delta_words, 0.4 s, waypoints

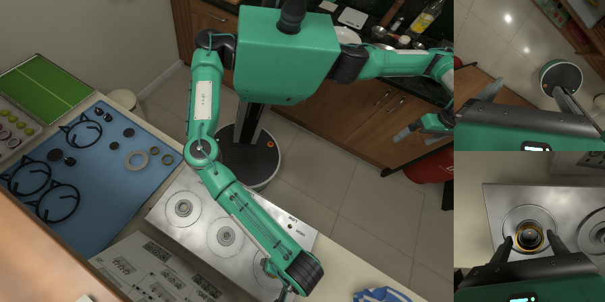R 204 730 -30, 0 100 0, -94 0 34, 74. L 713 589 375, 0 100 0, -100 0 6, 110. Base. Camera 833, 6 89 46, 100 -7 0

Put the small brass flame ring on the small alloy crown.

R left 10 up 23 away 10 tipaway 0 L right 0 B500500500
